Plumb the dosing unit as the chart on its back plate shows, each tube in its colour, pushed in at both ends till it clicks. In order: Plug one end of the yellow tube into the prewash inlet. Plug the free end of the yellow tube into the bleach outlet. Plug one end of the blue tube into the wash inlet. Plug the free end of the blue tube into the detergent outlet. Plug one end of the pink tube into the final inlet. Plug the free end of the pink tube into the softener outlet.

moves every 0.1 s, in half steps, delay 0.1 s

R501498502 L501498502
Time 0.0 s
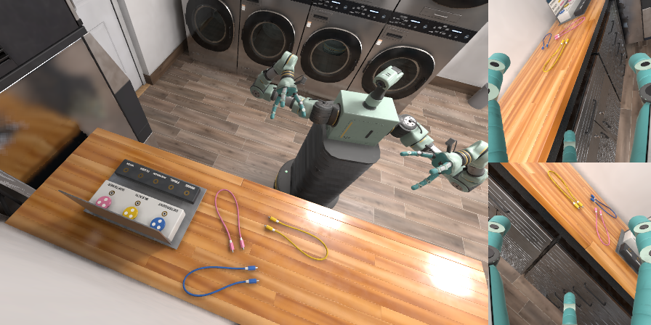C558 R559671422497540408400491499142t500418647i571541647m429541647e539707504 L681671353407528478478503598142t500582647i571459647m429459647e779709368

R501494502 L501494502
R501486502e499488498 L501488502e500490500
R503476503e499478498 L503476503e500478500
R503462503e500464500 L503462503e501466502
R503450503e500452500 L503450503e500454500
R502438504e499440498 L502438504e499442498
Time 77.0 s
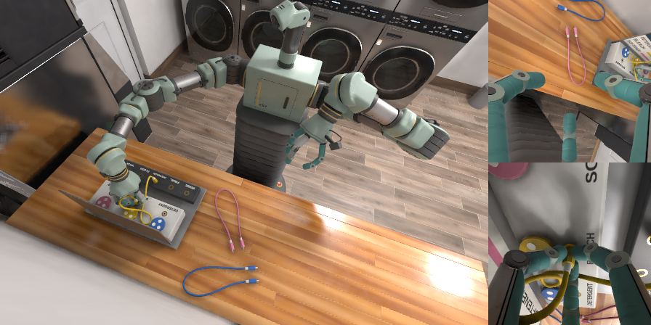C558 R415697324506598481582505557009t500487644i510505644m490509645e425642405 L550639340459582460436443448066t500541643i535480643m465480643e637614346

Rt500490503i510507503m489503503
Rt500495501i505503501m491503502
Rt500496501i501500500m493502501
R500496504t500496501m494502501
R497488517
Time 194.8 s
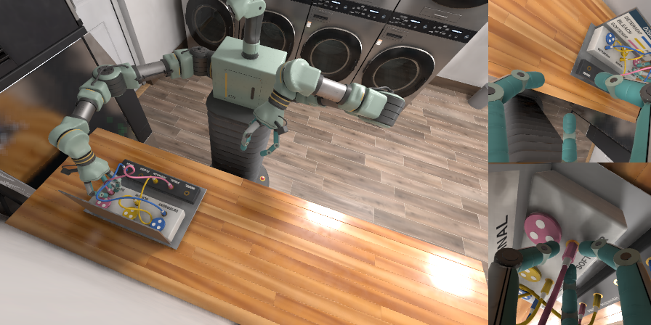C558 R389696333516595474542517589032t500476647i521512647m479512647e387641420 L517641351460582459437443448066t500541643i536479643m465480643e608606366

Rt500501500i499499500
R502496504m499500500
hold
R502492505m502499500
R499490512
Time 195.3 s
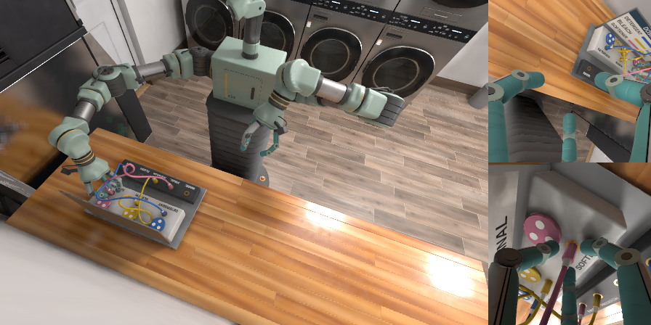C558 R389696334516595474542517589033t500477647i520511647m476513647e387641420 L517641351460582459437443448066t500541643i536479643m465480643e608606366

R489488525m503499500
R469478540
R445462555m502499499
R433440562497502499500
R435418566497504499500
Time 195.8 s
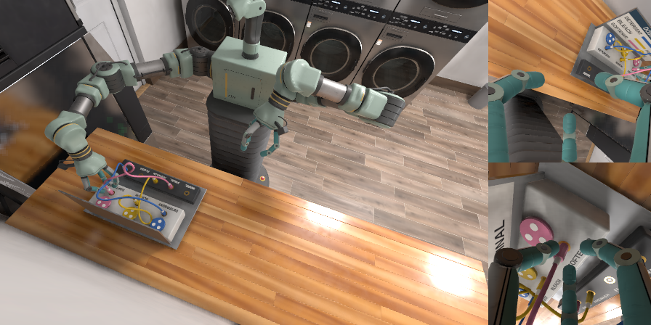C558 R384692340516595474542517589031t500477647i520511647m479512647e383638427 L517641351460582459437443448066t500541643i536479643m465480643e608606366

R452402565495506498500
R472390565495510498500
R496388565492512497500
R519390568491514495500
R542400571489514496500e482466578
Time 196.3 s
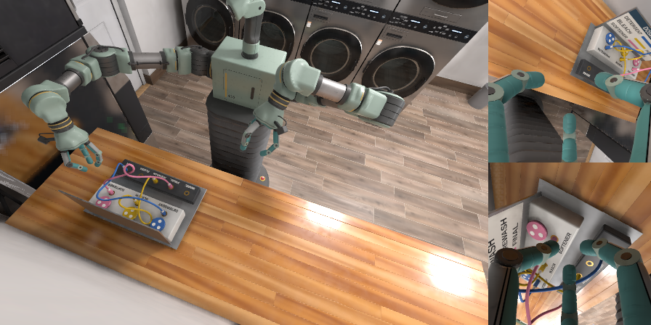C558 R376672352516594469548520585030t500477647i520511647m480511646e378630441 L517641351460582459437443448066t500541643i536479643m465480643e608607366

R565412572489516494500
R582426571489516494500
R596440569488516492500
R604448568488516492500
R610454565488516492500
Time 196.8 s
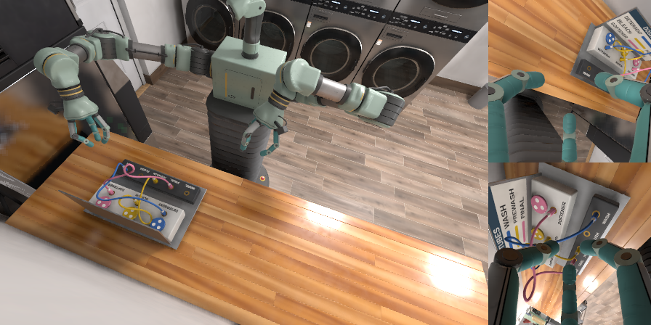C558 R390657366515590459558525578030t500477647i520511647m480511646e375628457 L517641351460582459437443448066t500541643i536479643m465480643e608607366

R612458564490516491500
R612458564489516490500
R606462562489516490500
R596464558490514491500
R584470551490512493500
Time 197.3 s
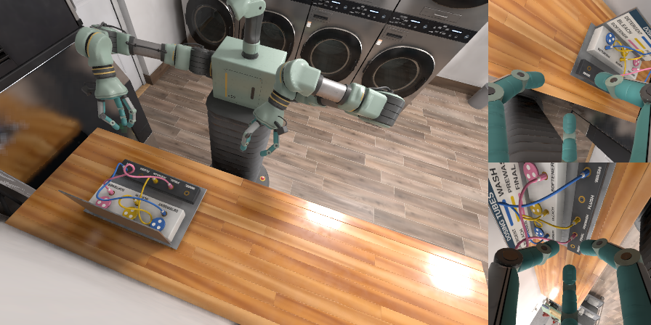C558 R411648378515585450568528568030t500477647i520511647m480511646e374628465 L517641351460582459437443448066t500541643i536479643m465480643e608607366

R569474542493508494500
R551480530496506495500
hold
R515494509
hold
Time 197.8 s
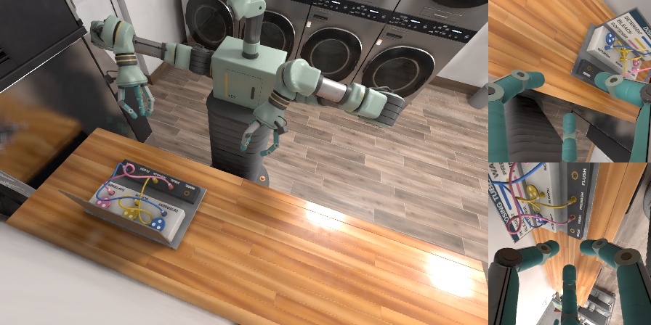C558 R422644384515583446572528563030t500477647i520511647m480511646e375626465 L517641351460582459437443448066t500541643i536479643m465480643e608607366

hold
hold
hold
hold
hold
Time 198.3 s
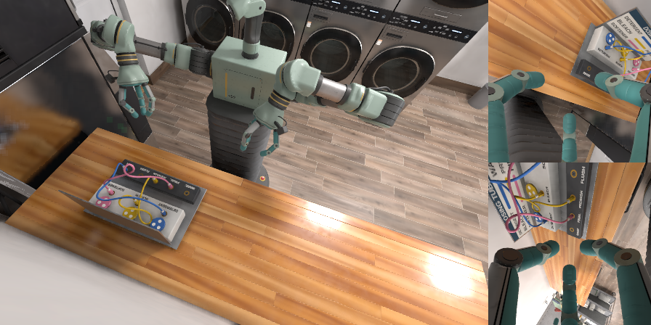C558 R423644384515583446572528563030t500477647i520511647m480511646e375626465 L517641351460582459437443448066t500541643i536479643m465480643e608607366

hold
hold
hold
hold
hold
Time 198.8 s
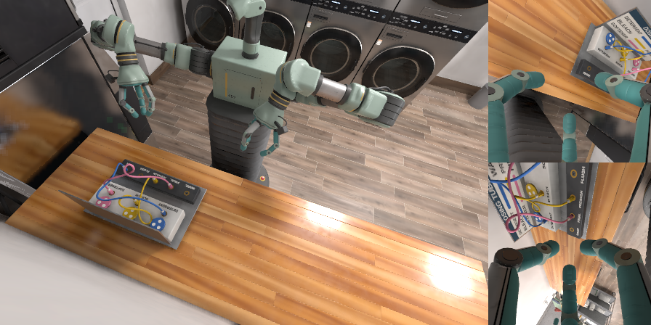C558 R423644384515583446572528563030t500477647i520511647m480511646e375626465 L517641351460582459437443448066t500541643i536479643m465480643e608607366

done
